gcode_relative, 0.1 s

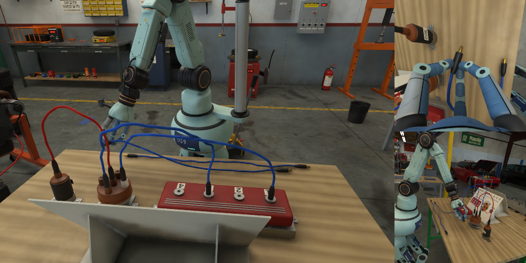R 413 -88 136, 44 -20 -88, -87 12 -47, 7, tips 0 -23 146, 6 1 147, -5 2 147. Base. Camera 900 594 555, -76 -48 -44, -53 85 -1

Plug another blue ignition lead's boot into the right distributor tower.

G91 G1 X12.2 Y10.9 Z6.0 A7.3 B-1.6 C-2.6 S18.6
